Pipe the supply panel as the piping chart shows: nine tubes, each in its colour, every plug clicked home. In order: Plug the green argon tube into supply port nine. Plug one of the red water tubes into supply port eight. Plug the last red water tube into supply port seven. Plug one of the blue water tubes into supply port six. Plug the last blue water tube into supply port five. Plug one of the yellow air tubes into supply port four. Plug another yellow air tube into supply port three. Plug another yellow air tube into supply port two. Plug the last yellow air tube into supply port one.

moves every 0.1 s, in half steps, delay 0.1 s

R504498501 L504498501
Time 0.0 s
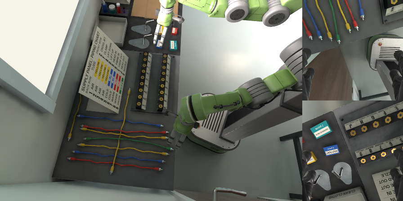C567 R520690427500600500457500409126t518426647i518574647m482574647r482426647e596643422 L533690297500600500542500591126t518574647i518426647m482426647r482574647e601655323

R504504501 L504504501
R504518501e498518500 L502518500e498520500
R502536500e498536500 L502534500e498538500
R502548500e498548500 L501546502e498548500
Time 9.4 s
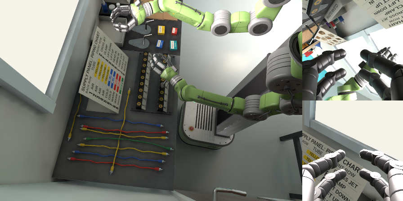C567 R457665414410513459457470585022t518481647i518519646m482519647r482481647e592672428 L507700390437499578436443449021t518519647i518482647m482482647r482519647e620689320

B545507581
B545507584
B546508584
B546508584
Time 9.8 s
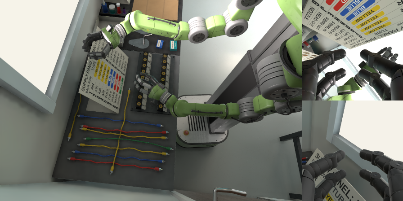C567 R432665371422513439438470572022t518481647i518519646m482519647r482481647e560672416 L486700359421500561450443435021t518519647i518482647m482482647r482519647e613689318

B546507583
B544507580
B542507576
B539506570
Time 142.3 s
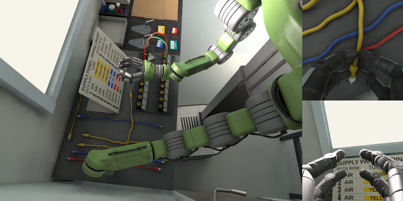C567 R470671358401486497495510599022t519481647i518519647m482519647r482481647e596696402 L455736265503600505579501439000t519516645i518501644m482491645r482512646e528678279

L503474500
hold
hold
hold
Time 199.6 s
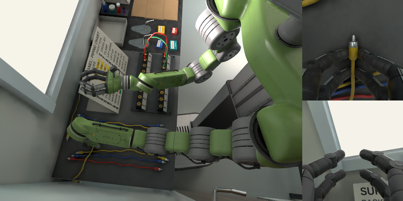C567 R434666339401491496494521598022t519481647i518519647m482519647r482481647e564694371 L432740291498600496595500469011t519514647i518487647m482493648r482509648e509675281

Lt500472485i500538476m500539471r500461472
Lt500465477i500546464m500547458r500452459
Lt500466478i500545465m500544462r500455462
hold
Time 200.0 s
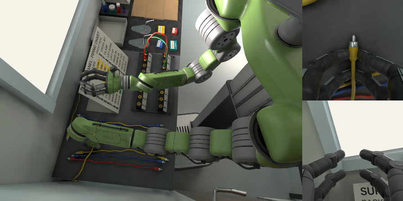C567 R434666339401491496494521598022t519481647i518519647m482519647r482481647e564694371 L432741291498600495595500469006t519512645i518489645m482497645r482504645e509675281

Li500545466
Lr500456463
hold
hold
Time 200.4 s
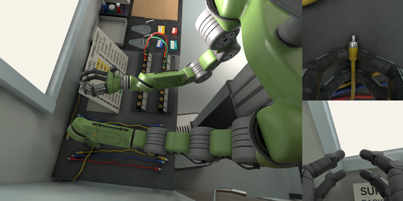C567 R434666339401491496494521598022t519481647i518519647m482519647r482481647e564694371 L432741291498600495595500469006t519511645i518489645m482497645r482505646e509675281

hold
hold
L503500500
L503492500
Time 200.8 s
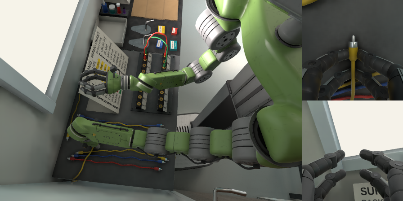C567 R434666339401491496494521598022t519481647i518519647m482519647r482481647e564694371 L432741291498600495595500469006t519511645i518489645m482497645r482505646e509675281

L503478500
L501464501
L503460500
L503462500
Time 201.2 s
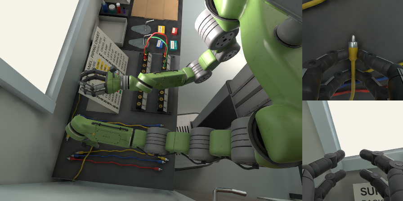C567 R434666339401491496494521598022t519481647i518519647m482519647r482481647e564694371 L432736291498600495595500469006t519511645i518489645m482497645r482505646e510675281

L503476500
hold
hold
L500498500
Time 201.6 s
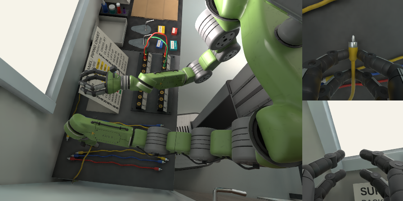C567 R434666339401491496494521598022t519481647i518519647m482519647r482481647e564694371 L432732291498600495595500469006t519511645i518489645m482497645r482505646e510674281

hold
hold
hold
hold
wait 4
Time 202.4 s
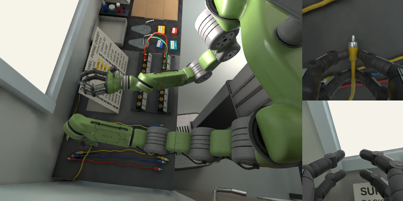C567 R434666339401491496494521598022t519481647i518519647m482519647r482481647e564694371 L432732291498600495595500469006t519511645i518489645m482497645r482505646e509674281

hold
hold
hold
L503498500
hold
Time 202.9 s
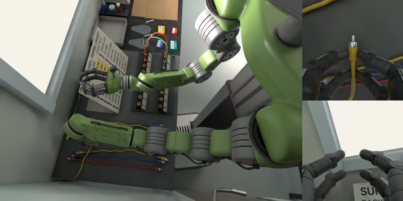C567 R434666339401491496494521598022t519481647i518519647m482519647r482481647e564694371 L432732291498600495595500469006t519511645i518489645m482497645r482505646e509674281

hold
hold
hold
hold
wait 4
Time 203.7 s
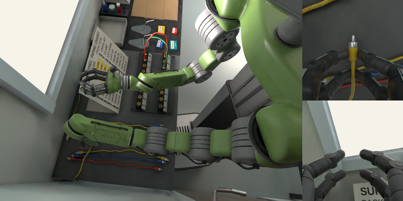C567 R434666339401491496494521598022t519481647i518519647m482519647r482481647e564694371 L432732291498600495595500469006t519511645i518489645m482497645r482505646e509674281

hold
hold
hold
hold
hold
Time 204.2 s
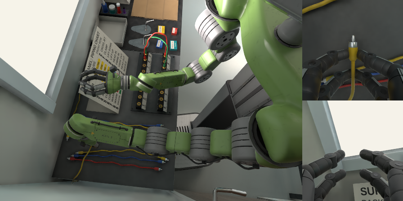C567 R434666339401491496494521598022t519481647i518519647m482519647r482481647e564694371 L432732291498600495595500469006t519511645i518489645m482497645r482505646e509674281

hold
hold
hold
hold
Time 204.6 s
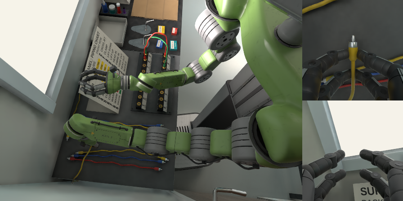C567 R434666339401491496494521598022t519481647i518519647m482519647r482481647e564694371 L432732291498600495595500469006t519511645i518489645m482497645r482505646e509674281

hold
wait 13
L497488492499502510500
L491476486496506521500
R504498499 L493466482494506528500
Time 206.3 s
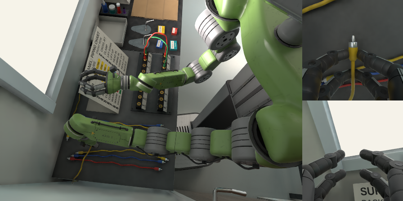C567 R434666339401491496494521598022t519481647i518519647m482519647r482481647e564694371 L432731290496600495595502468006t519511645i518489645m482497645r482505646e510675281

R506496500 L494460480494508531500
L493458479493508530500
L491460480493508530500
R503498500 L490460484492508528500
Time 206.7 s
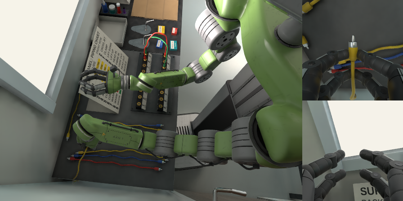C567 R434666339401491496494521598022t519481647i518519647m482519647r482481647e564694371 L429724286475596492590520463006t519511645i518489645m482497645r482505646e519681279

L490458484490510527500
L491456486490510527500
R504498501 L493458484490510527500
L493456487487510527500
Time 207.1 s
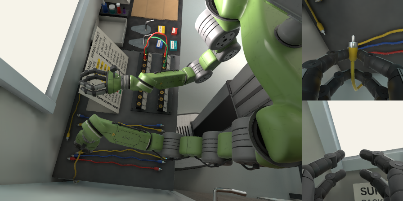C567 R434666339401491496494521598022t519481647i518519647m482519647r482481647e564694371 L426715283456589488582535455006t519511645i518489645m482497645r482505646e525686278

L493456487487510527500
R503498500 L491456489489512525500
L491458489489512525500
L491458489490512527500
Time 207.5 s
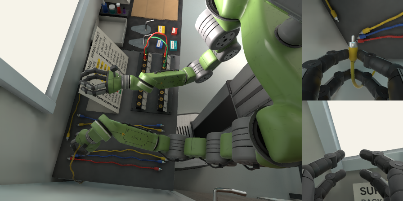C567 R435666340401491496494521598022t519481647i518519647m482519647r482481647e565694371 L424706280439578486570545446006t519511645i518489645m482497645r482505646e531689277

R503498500 L491458489489512528500
L491456489489512528500
L493458490490512527500
L494464492492510523500
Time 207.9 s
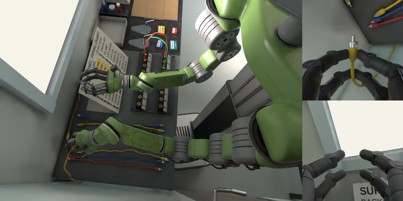C567 R435666340401491496494521598022t519481647i518519647m482519647r482481647e565694372 L421696278424564486556553436006t519511645i518489645m482497645r482505646e536692276

L496472493492508517500
L499484496494504511500
hold
L501498501
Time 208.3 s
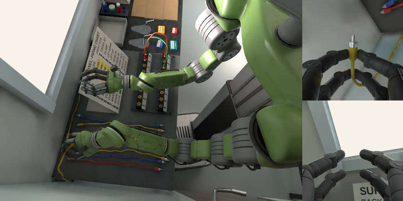C567 R435666340401491496494521598022t519481647i518519647m482519647r482481647e565694372 L419690277416553488545556430006t519511645i518489645m482497645r482505646e539694275

hold
hold
hold
hold
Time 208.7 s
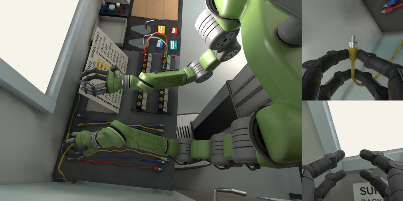C567 R435666340401491496494521598022t519481647i518519647m482519647r482481647e565694372 L419690277416552488545556430006t519511645i518489645m482497645r482505646e539694275

hold
hold
hold
hold
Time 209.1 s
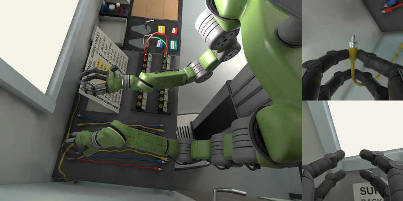C567 R435666340401491496494521598022t519481647i518519647m482519647r482481647e565694372 L419690277416552488545556430006t519511645i518489645m482497645r482505646e539694275

hold
L499488496497504506500
L494478494493508513500
L493472493490512516500
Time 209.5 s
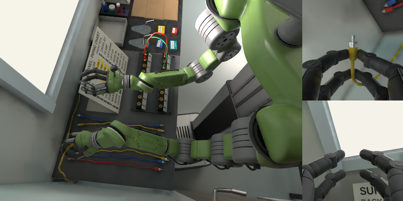C567 R435666340401491496494521598022t519481647i518519647m482519647r482481647e565694372 L419690276415551488543556429006t519511645i518489645m482497645r482505646e540694275

L494468494490512518500
L494468494489514520500
L491468494487514521500
R503498500 L490466496489516523500
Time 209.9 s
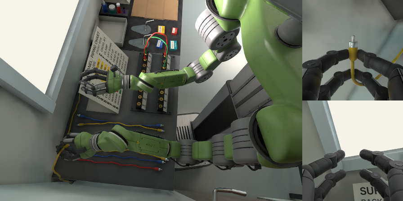C567 R435666340401491496494521598022t519481647i518519647m482519647r482481647e565694372 L417683275408540493530555422006t519511645i518489645m482497645r482505646e542695273

L490466499489516523500
L490466499489516523500
L490468499492516523500
L494470497493514521500
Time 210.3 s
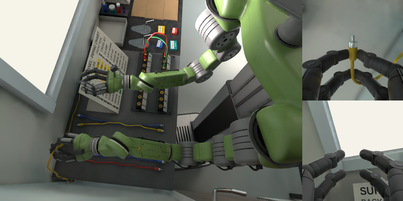C567 R435666340401491496494521598022t519481647i518519647m482519647r482481647e565694372 L414676275403525501512551415006t519511645i518489645m482497645r482505646e543696272

L497476497494510517500
L500486497
hold
hold
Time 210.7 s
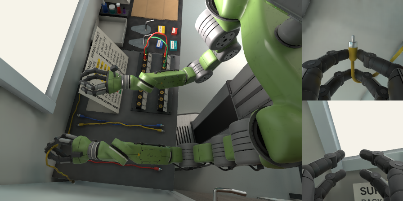C567 R435666339401491496494521598022t519481647i518519647m482519647r482481647e565694372 L413672274401514507500549413006t519511645i518489645m482497645r482506646e544697270

L501496501499500501500
hold
hold
hold
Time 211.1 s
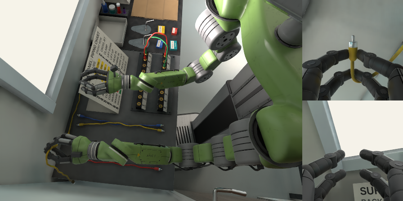C567 R435666340401491496494521598022t519481647i518519647m482519647r482481647e565694372 L412671274401514507500549413006t519511645i518489645m482497645r482506646e543697270

hold
hold
hold
hold
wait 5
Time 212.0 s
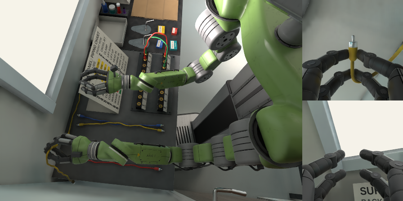C567 R435666340401491496494521598022t519481647i518519647m482519647r482481647e565694372 L412671274401514507500549413006t519511645i518489645m482497645r482505646e543697270

hold
hold
hold
hold
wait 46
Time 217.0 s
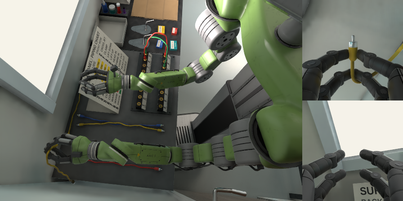C567 R435666340401491496494521598022t519481647i518519647m482519647r482481647e565694372 L412671274401514507500549413006t519511645i518489645m482497645r482505646e543697270

hold
hold
hold
hold
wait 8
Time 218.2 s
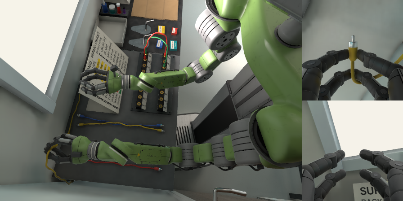C567 R435666340401491496494521598022t519481647i518519647m482519647r482481647e565694372 L412671275401514507500549413006t519511645i518489645m482497645r482505646e543697270

L503500500
hold
L501506493503498500500
L499514484507494501500
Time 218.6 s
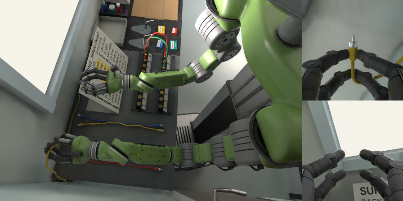C567 R435666340401491496494521598022t519481647i518519647m482519647r482481647e565694372 L412671275401514507500548413006t519511645i518489645m482497645r482505646e544697270

L497520477508492503500
R504498501 L499522473510490504500
L500522472510490504500
R506498503 L498520470510488504500
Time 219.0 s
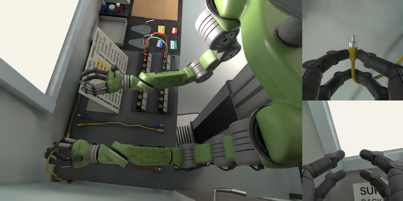C567 R435666340401491496494521598022t519481647i518519647m482519647r482481647e565694372 L412675270401512503504553416006t519511645i518489645m482497645r482505646e545698270

R506498503499502501500 L498510467511488506500
R506498503 L497504466511486506500
L498498470509488506500
R503498500 L499494476507490504500
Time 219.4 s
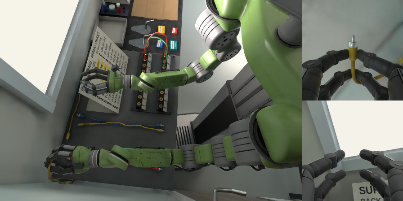C567 R436665340401490497495521598022t519481647i518519647m482519647r482481647e565694372 L411678263400509495509560421006t519511645i518489645m482497645r482505646e546698269

L500494486
L501496496501498501500
L503498500
hold
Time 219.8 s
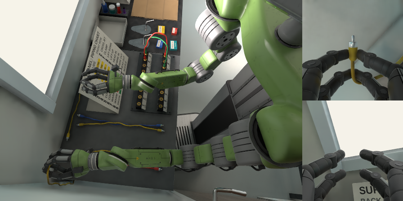C567 R436665340401490497495521598022t519481647i518519647m482519647r482481647e565694372 L410677260401507491511563423006t519511645i518489645m482497645r482505646e545698269

hold
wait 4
L503492500
L501486499
L501480499
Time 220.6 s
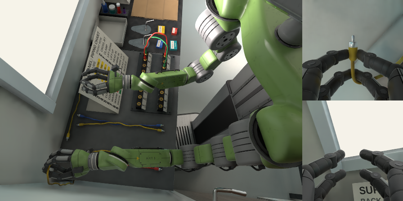C567 R436665340401490497495521598022t519481647i518519647m482519647r482481647e565694372 L410677260401507491511563423006t519511645i518489645m482497645r482505646e546698269

L501478499
L503476500500500503500
L503476500500502503500
L503478500
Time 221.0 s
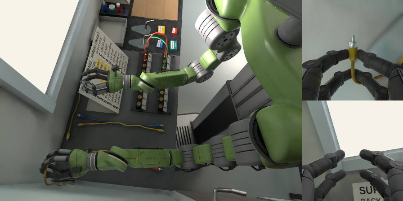C567 R436665340401490497495521598022t519481647i518519647m482519647r482481647e565694372 L410672259401506491510563423006t519511645i518489645m482497645r482505646e544698269

L501478499
L501478499
L503476500499500501500
L503480500500502503500
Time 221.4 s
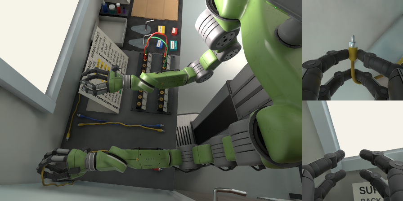C567 R436665340401490497495521598022t519481647i518519647m482519647r482481647e565694372 L410668259400505492510563423006t519511645i518489645m482497645r482505646e543697269

L503484500
L503490500
hold
hold
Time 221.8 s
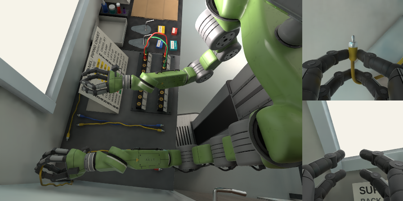C567 R436665340401490497495521598022t519481647i518519647m482519647r482481647e565694372 L410666259400504493508563423006t519511645i518489645m482497645r482505646e542696269

L501488501
L500478503497500500500
L500470503
L500468503497500500500
L501464504496500501500
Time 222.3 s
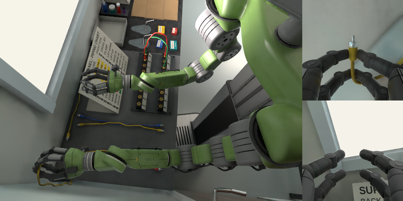C567 R436665340401490497495521598022t519481647i518519647m482519647r482481647e565694372 L410662259400504493508563422006t519511645i518489645m482497645r482505646e541696269

L503464503494500500500
L503466503
L503466503497500500500
L503466503497500500500
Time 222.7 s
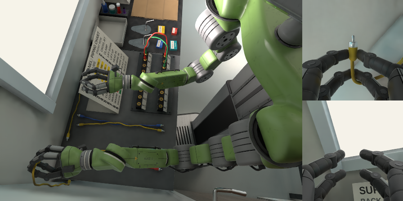C567 R436665340401490497495521598022t519481647i518519647m482519647r482481647e565694372 L410655260400504493508560421006t519511645i518489645m482497645r482505646e538694269

L504468501497500500500
L504470501497500500500
L504476501497500500500
hold
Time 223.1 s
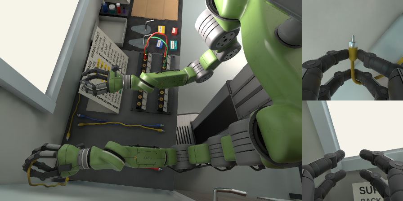C567 R436665340401490497495521598022t519481647i518519647m482519647r482481647e565694372 L410649260400504493508559420006t519511645i518489645m482497645r482505646e535692268

L503494503
hold
L503498500
hold
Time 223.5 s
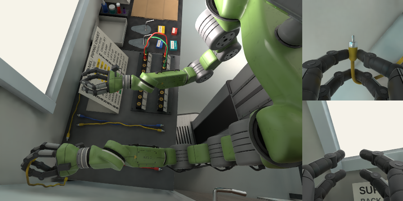C567 R436665340401490497495521598022t519481647i518519647m482519647r482481647e565694372 L410647260400504493509558419006t519511645i518489645m482497645r482505646e534691269

R503496500 L503498503499500501500
R500488500500500503500 L506494514496504501500
R496480499499500504500 L509492528492510503500
R494472497496500504500 L513488538489512503500
R494468497496502504500 L514486542487514504500
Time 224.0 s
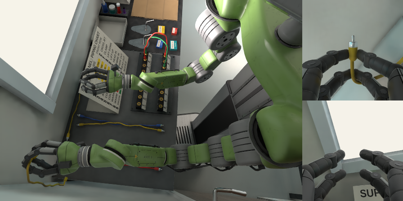C567 R435663340401489497494521598022t519481647i518519647m482519647r482481647e565694371 L411647263400503496505556417006t519511645i518489645m482497645r482505646e535692269

R496468499496502504500 L516486544487514504500
R494466497496500504500 L514486545490514504500
R493464499496500504500 L514488545490514504500
R493466499496502504500 L513488544492514503500
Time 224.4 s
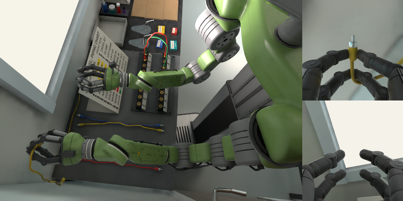C567 R433657339401486498494524597022t519481647i518519647m482519647r482481647e561694370 L414644273400500505496549413006t519511645i518489645m482497645r482505646e536692270

R494470497496502504500 L513488538492514503500
R496476496 L510490530494512503500
R499486499499500501500 L507494516
R501494499
